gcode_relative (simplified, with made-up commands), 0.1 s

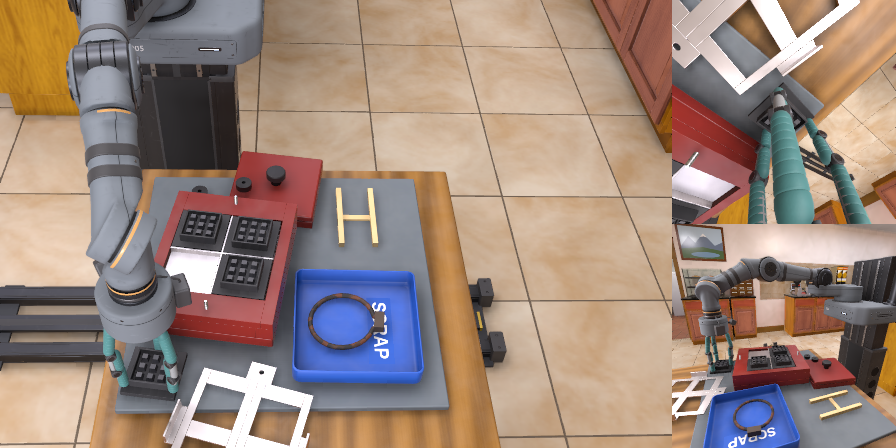R 712 44 888, 0 0 -100, 99 -15 0, 70. Base. Camera 1354 246 1895, -68 6 -73, 4 100 5

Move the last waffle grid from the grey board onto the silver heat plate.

G91 G1 X0.4 Y0.4 Z5.3 A0.0 B0.0 C0.0 S59.4
